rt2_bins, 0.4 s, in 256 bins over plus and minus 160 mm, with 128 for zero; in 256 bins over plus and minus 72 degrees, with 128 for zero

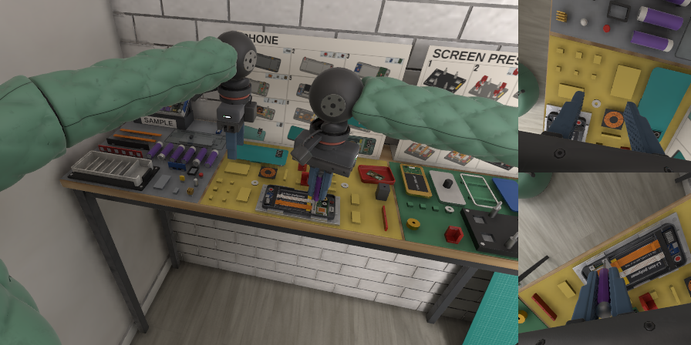R 673 347 78, -1 0 -100, 26 97 0, 13. L 757 549 97, 0 0 -100, 100 3 0, 51. Camera 190 362 488, 77 17 -62, 24 -97 3

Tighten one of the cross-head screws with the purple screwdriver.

0 128 129 128 128 128 144 255 128 128 128 128 128 128 136
